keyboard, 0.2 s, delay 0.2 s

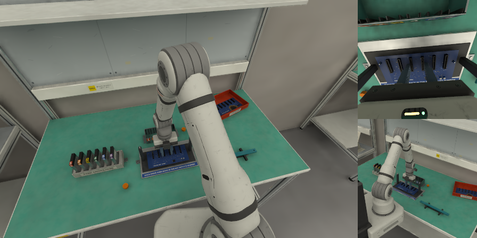R -62 741 458, 3 99 -12, 97 0 24, 35. Base. Camera 775, 0 73 68, 100 0 0

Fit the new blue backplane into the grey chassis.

> x10
